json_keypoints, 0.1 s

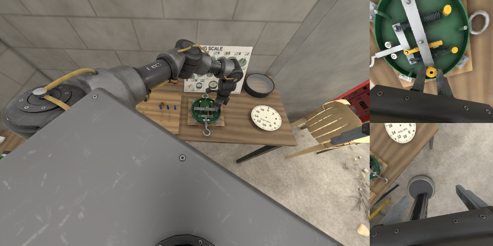R 421 -301 408, 0 0 -100, 0 -100 0, 110. L 594 117 53, 0 0 -100, 100 3 0, 24. Base. Head 34 63. Camera 102 36 723, 37 26 -89, 56 -83 0
{"right": {"points": [421.4, -300.7, 527.7, 421.5, -235.7, 407.7, 421.4, -365.7, 407.8]}, "left": {"points": [594.0, 116.7, 172.5, 616.0, 117.4, 52.6, 572.3, 116.1, 52.5]}, "base": [0.0, 0.0, 0.000], "head": [0.599, 1.101]}

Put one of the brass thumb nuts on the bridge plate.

{"right": {"points": [421.8, -300.9, 527.6, 422.0, -235.9, 407.6, 421.9, -365.9, 407.7]}, "left": {"points": [594.1, 116.7, 172.4, 603.3, 112.1, 52.4, 585.5, 121.3, 52.4]}, "base": [-0.1, 0.0, 0.000], "head": [0.598, 1.100]}
